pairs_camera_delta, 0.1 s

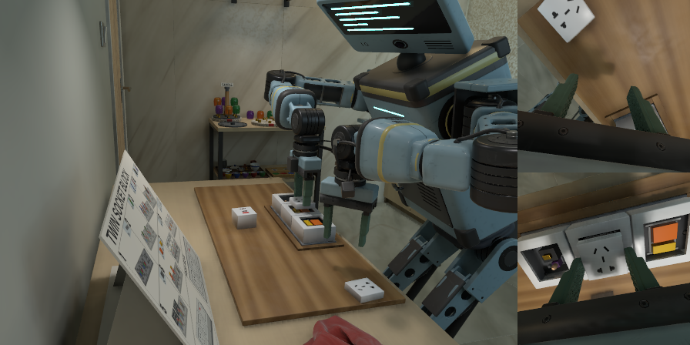R 118 68 1106, -4 96 28, 27 28 -92, 54. L 186 137 879, -3 96 28, -88 -16 45, 66. Base. Camera 460, 3 -96 -28

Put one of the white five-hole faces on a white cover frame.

R: position x=+0 y=+5 z=+1 rotation rx=-0.2 ry=+0.0 rz=+0.0 grip=-6 | L: position x=+9 y=+9 z=-30 rotation rx=+0.6 ry=-16.8 rz=-4.8 | base forward=+0 left=+0 turn_left=+0.0
